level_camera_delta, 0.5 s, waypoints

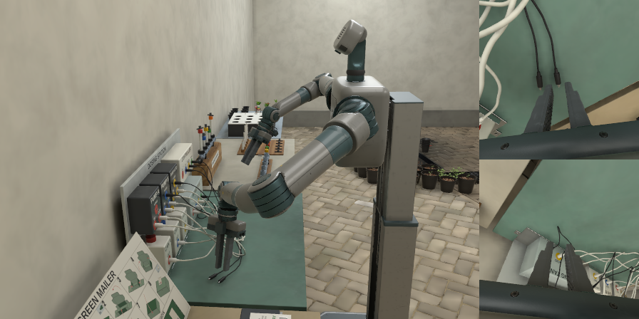R 9 692 2081, -50 82 -28, 49 0 -87, 22. L -83 827 1361, -13 97 -20, 82 0 -57, 22. Base. Camera 887, -1 31 95, 100 3 0

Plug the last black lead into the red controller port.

R500500500 L500546502499500500500
